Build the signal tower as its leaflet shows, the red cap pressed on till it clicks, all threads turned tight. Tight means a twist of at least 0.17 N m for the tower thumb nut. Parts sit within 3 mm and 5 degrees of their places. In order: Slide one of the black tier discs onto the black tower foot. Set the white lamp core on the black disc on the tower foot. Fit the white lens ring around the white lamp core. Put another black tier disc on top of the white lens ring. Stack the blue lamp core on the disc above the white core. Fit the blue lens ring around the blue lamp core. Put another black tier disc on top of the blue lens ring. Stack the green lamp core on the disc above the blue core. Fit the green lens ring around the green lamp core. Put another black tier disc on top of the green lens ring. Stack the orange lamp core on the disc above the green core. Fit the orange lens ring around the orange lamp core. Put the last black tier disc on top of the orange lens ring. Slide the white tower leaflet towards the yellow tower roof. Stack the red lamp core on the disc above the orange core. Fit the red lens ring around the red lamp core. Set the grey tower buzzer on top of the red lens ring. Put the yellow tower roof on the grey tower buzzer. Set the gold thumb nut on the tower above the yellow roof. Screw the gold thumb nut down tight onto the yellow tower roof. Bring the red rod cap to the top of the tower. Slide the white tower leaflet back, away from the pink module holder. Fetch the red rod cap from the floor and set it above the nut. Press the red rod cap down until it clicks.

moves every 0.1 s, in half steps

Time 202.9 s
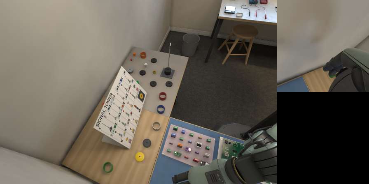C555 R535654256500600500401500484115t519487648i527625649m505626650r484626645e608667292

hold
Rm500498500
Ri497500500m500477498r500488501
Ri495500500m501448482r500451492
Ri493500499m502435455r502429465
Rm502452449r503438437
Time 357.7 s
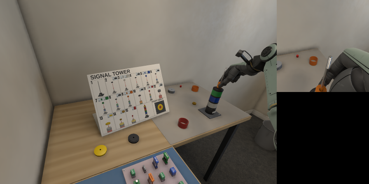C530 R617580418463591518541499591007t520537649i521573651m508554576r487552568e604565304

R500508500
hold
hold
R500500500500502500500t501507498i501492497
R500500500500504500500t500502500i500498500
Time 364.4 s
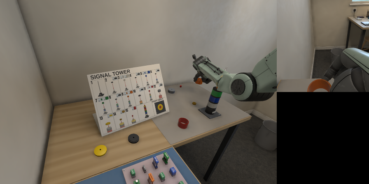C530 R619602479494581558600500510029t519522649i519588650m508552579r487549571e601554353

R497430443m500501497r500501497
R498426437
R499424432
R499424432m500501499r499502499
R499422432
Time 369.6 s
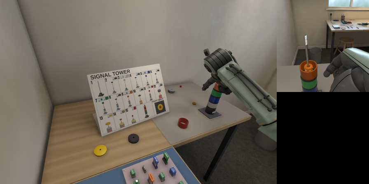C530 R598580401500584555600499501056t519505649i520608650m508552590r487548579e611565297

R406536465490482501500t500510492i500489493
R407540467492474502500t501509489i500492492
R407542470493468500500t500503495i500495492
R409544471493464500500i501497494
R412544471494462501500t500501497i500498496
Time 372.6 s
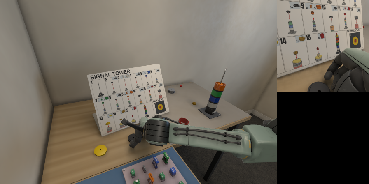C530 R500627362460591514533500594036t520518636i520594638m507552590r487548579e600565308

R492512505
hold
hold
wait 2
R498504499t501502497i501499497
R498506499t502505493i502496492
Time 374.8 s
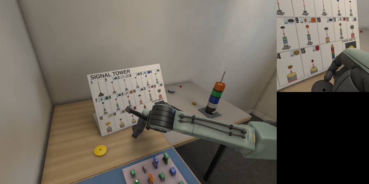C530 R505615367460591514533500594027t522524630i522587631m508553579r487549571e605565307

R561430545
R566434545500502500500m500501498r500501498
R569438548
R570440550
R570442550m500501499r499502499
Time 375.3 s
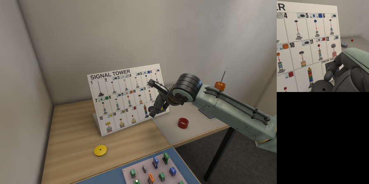C530 R523597380460591514534501594027t523524630i522587631m508553577r487550569e614565302

R571444549
R573444550
R574444548
R575446547
R576446548
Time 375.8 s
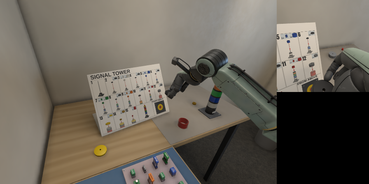C530 R544582393460591513533501594028t523524630i522587631m508554576r486552568e614564297

R576446548
R579448544
R581452544
R584454540502502501500
R584458536502500501500
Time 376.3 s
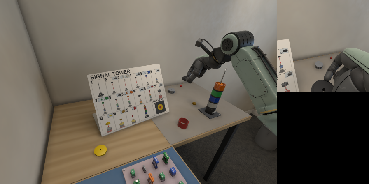C530 R566568405459590514534501594028t523524630i522587631m508554576r486552568e608565300

R584462529
R585466524
R587466521
R589466520500500500500t499510496
R591464521
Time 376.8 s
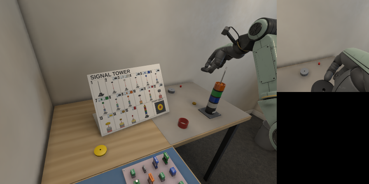C530 R590558412458590514533500594028t523524630i522587631m508554576r486552568e605565309

R594460521
R589464520499500497500
R582472520
R566488517499502497500
R541504510499502497500
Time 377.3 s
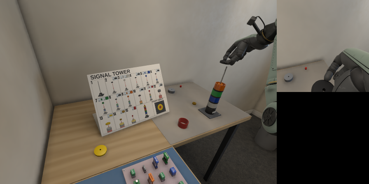C530 R613550417459590514533500594028t522524629i522587631m508554576r486552568e611564324

R520512506
hold
hold
hold
hold
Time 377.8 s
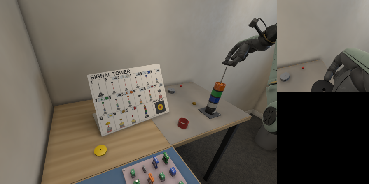C530 R616551418460591514533500594028t522524629i522587631m508554576r486552568e612564324

R502506501503500499500
R503514499506500499500
R501516498
R500512500
R499512502
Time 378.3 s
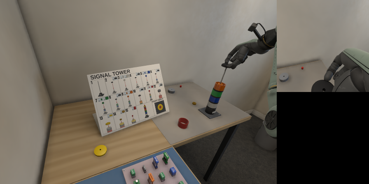C530 R616554418460590516533498594028t522524629i522587631m508554576r486552568e610564321

R500516500
R500528500
R500542500
R498562499
R501574498
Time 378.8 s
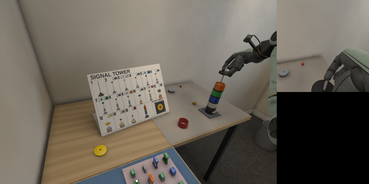C530 R616567418460590516533498594028t522524629i522587631m508554576r486552568e608565314

R501572498
R500562500
R498544499
R498528499
hold
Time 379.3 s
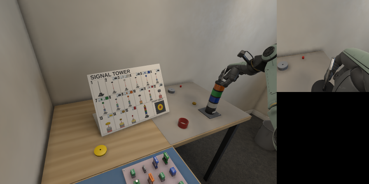C530 R616579418460590517533497594028t522524629i522588631m508554576r486552568e605565306

R500504500
hold
hold
R500502500500498500500t500505499i501493498
R500502500500496500500t499500500i500499500
R500502500499494502500t500499500i500501500
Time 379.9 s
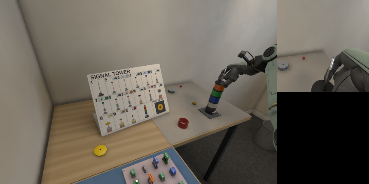C530 R616579418460590516531497595028t522524629i522588631m508554576r486552568e605565305

R500500500499494502500
R500500500500494500500t500498500i500502500
R502494501500494500500i500502500
R512472500497494501500t498495506i499506504m500500501r500500501
R519446500494494501500t497493512i498507510m500499506r500498505
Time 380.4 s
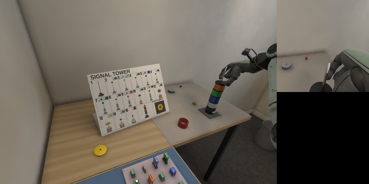C530 R617575418459590513526498597034t521520632i522592634m508554576r486552568e606565309

R511424509496488502500t497492514i497508513m500499507r500499506
R494412520498482503500t498497508m500500507r500499506
R467416529499474502500t499499504m500500507r501499506
R442430534499470502500t499502500m500499506r501498505
R419446536501468503500t500501500m500499505r501498504
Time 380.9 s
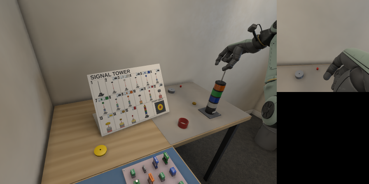C530 R609554424456590502505500600041t518515644i519599645m508553588r487549578e614562330

R405460536501468503500t501499500
R398472536501468503500r500500502
R396480535501470503500
R394486534501470503500
R394488534501470503500
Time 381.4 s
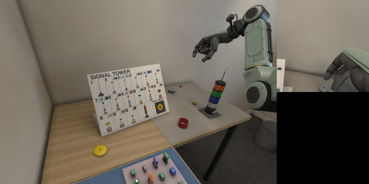C530 R581548433456589488475500597042t519514644i519599645m508552589r487549580e611557346

R393490535501472503500
R393490535501472503500
R394490538501472503500
R395488539501472503500
R396484542501472503500
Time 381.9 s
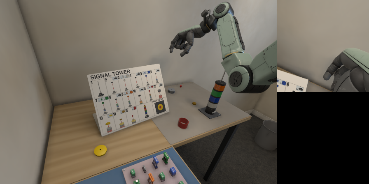C530 R555545441459588477452501588042t519514644i519599645m508552589r487549580e602549362

R399478544502472501500
R403474546502472501500
R408472545502472501500
R423474541502478501500
R441478531501484503500
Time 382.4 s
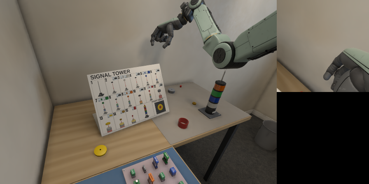C530 R529538453467588466429501571042t519514644i519599645m508552589r487549580e589533380

R469488518501492503500
R491496506502498501500
hold
hold
hold
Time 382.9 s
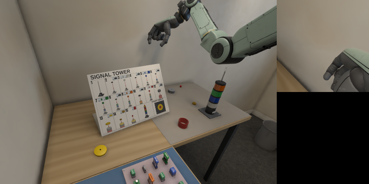C530 R526536455467588465427500569042t519514644i519599645m508552589r487549580e587529383

hold
R500502500
R502502501
hold
hold
hold
